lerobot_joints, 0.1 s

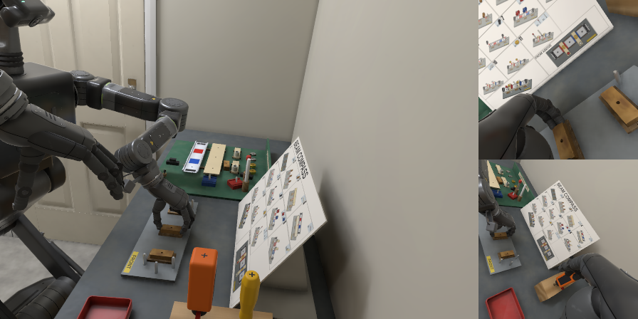R joints 110 55 -70 70 108 -93 -28, 520 -343 327, 0 0 -100, 63 78 0, 96, tips 15 -12 123, 21 106 124, 4 106 125, -13 107 122, -28 104 102. L joints 86 13 -92 96 46 -94 99, 509 -10 31, 0 1 -100, -96 -27 0, 48, tips 16 -13 124, 24 -77 125, 7 -77 125, -10 -43 56, -22 -42 51. Torso joints 268. Base. Camera 846 -651 593, -23 87 -43, 94 31 11
{"right_j1.pos": 110.2, "right_j2.pos": 54.9, "right_j3.pos": -69.8, "right_j4.pos": 69.8, "right_j5.pos": 107.8, "right_j6.pos": -93.3, "right_j7.pos": -28.0, "right_grip.pos": 100, "right_thumb_x.pos": 14.9, "right_thumb_y.pos": -12.1, "right_thumb_z.pos": 123.1, "right_index_x.pos": 21.1, "right_index_y.pos": 105.6, "right_index_z.pos": 124.2, "right_middle_x.pos": 3.9, "right_middle_y.pos": 106.3, "right_middle_z.pos": 125.3, "right_ring_x.pos": -12.5, "right_ring_y.pos": 106.7, "right_ring_z.pos": 121.6, "right_little_x.pos": -28.2, "right_little_y.pos": 104.4, "right_little_z.pos": 102.2, "left_j1.pos": 85.9, "left_j2.pos": 12.5, "left_j3.pos": -91.6, "left_j4.pos": 95.9, "left_j5.pos": 45.5, "left_j6.pos": -93.9, "left_j7.pos": 98.6, "left_grip.pos": 50, "left_thumb_x.pos": 15.8, "left_thumb_y.pos": -13.2, "left_thumb_z.pos": 124.3, "left_index_x.pos": 24.2, "left_index_y.pos": -76.6, "left_index_z.pos": 125.0, "left_middle_x.pos": 6.8, "left_middle_y.pos": -76.8, "left_middle_z.pos": 125.0, "left_ring_x.pos": -10.0, "left_ring_y.pos": -43.0, "left_ring_z.pos": 55.9, "left_little_x.pos": -21.9, "left_little_y.pos": -42.1, "left_little_z.pos": 50.7, "t1.pos": 267.8, "forward.pos": 0.0, "left.pos": 0.0, "turn_left.pos": 0.0}

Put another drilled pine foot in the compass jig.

{"right_j1.pos": 110.2, "right_j2.pos": 54.9, "right_j3.pos": -69.8, "right_j4.pos": 69.7, "right_j5.pos": 107.8, "right_j6.pos": -93.3, "right_j7.pos": -28.1, "right_grip.pos": 100, "right_thumb_x.pos": 14.9, "right_thumb_y.pos": -12.0, "right_thumb_z.pos": 123.1, "right_index_x.pos": 21.1, "right_index_y.pos": 105.6, "right_index_z.pos": 124.3, "right_middle_x.pos": 3.9, "right_middle_y.pos": 106.3, "right_middle_z.pos": 125.3, "right_ring_x.pos": -12.6, "right_ring_y.pos": 106.7, "right_ring_z.pos": 121.6, "right_little_x.pos": -28.2, "right_little_y.pos": 104.3, "right_little_z.pos": 102.2, "left_j1.pos": 85.9, "left_j2.pos": 12.5, "left_j3.pos": -91.6, "left_j4.pos": 95.7, "left_j5.pos": 45.6, "left_j6.pos": -93.8, "left_j7.pos": 98.5, "left_grip.pos": 57, "left_thumb_x.pos": 15.4, "left_thumb_y.pos": -9.8, "left_thumb_z.pos": 124.4, "left_index_x.pos": 24.2, "left_index_y.pos": -80.3, "left_index_z.pos": 125.2, "left_middle_x.pos": 6.6, "left_middle_y.pos": -80.2, "left_middle_z.pos": 125.0, "left_ring_x.pos": -10.1, "left_ring_y.pos": -43.2, "left_ring_z.pos": 55.8, "left_little_x.pos": -21.5, "left_little_y.pos": -42.1, "left_little_z.pos": 50.6, "t1.pos": 267.8, "forward.pos": 0.0, "left.pos": -0.1, "turn_left.pos": 0.0}
